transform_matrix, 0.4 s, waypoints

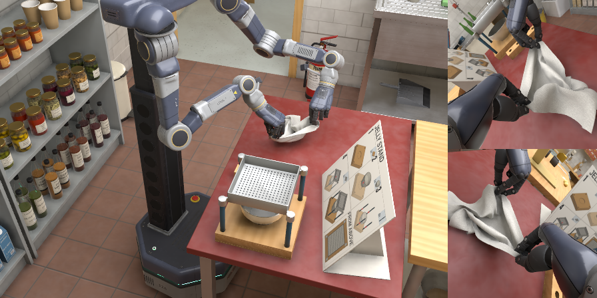R 382 43 79, 0 0 -100, 98 22 0, 0, tips 14 39 125, 24 49 125, 6 51 126, -10 43 56, -22 42 51. L 482 196 79, 0 -1 -100, -6 100 -1, 0, tips 13 -40 125, 24 -47 125, 5 -51 126, -10 -41 57, -21 -40 52. Base. Camera 916 -1296 1205, -37 67 -64, 88 48 0
right matrix: -0.216 0.976 0.000 0.382 0.976 0.216 -0.001 0.043 -0.001 0.000 -1.000 0.079; gripper: 0.000; thumb: 0.014 0.039 0.125; index: 0.024 0.049 0.125; middle: 0.006 0.051 0.126; ring: -0.010 0.043 0.056; little: -0.022 0.042 0.051
left matrix: -0.998 -0.055 -0.002 0.482 -0.055 0.998 -0.006 0.196 0.002 -0.006 -1.000 0.079; gripper: 0.000; thumb: 0.013 -0.040 0.125; index: 0.024 -0.047 0.125; middle: 0.005 -0.051 0.126; ring: -0.010 -0.041 0.057; little: -0.021 -0.040 0.052
base: 0.000 0.000 0.000

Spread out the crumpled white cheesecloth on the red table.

right matrix: -0.425 0.904 0.047 0.364 0.905 0.422 0.049 0.047 0.025 0.064 -0.998 0.127; thumb: 0.016 0.053 0.120; index: 0.022 0.043 0.123; middle: 0.006 0.045 0.123; little: -0.021 0.041 0.051
left matrix: -0.986 -0.167 0.017 0.435 -0.168 0.983 -0.070 0.209 -0.005 -0.072 -0.997 0.126; thumb: 0.016 -0.055 0.120; index: 0.022 -0.043 0.123; middle: 0.005 -0.045 0.123; ring: -0.010 -0.043 0.056; little: -0.021 -0.042 0.051
